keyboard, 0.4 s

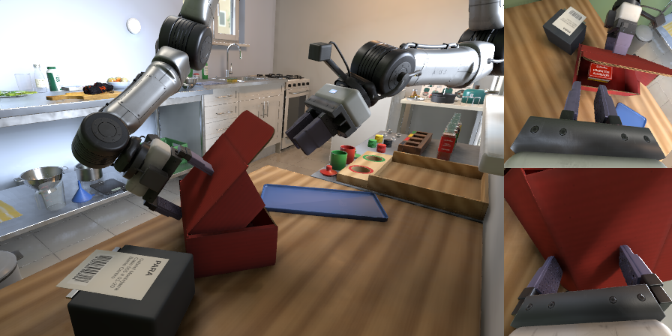R -110 238 502, 78 59 22, 57 -81 16, 94. L 84 126 470, -73 65 -20, -27 -2 96, 25. Camera 346, 1 36 93, 100 -3 0

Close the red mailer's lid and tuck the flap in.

R> r1 s1 x1 L> a37 r34 w48 i4 e1 l17 z15
